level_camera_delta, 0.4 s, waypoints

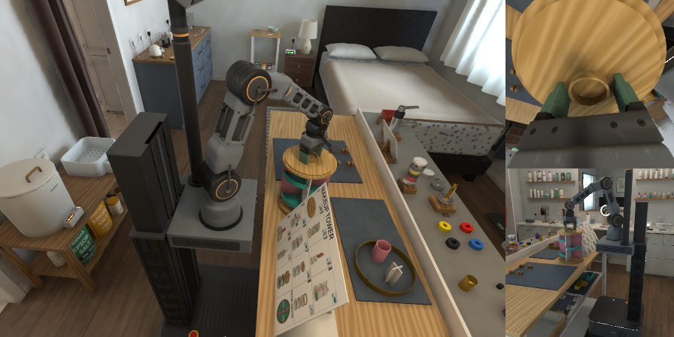R 251 631 849, 1 100 -1, -75 0 -66, 71. Base. Camera 900, 2 64 77, 100 -3 0

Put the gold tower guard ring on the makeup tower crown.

R509464488500502500500 B500500500
